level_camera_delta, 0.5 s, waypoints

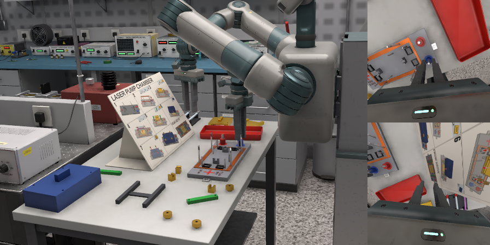R 1 509 1844, 0 100 0, -71 0 71, 32. L 184 578 1664, 0 100 0, 59 0 81, 20. Base. Camera 633, -2 29 96, 100 5 0

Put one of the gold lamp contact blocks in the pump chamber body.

R500501500500500500500 L490450500500511500512 B500500500
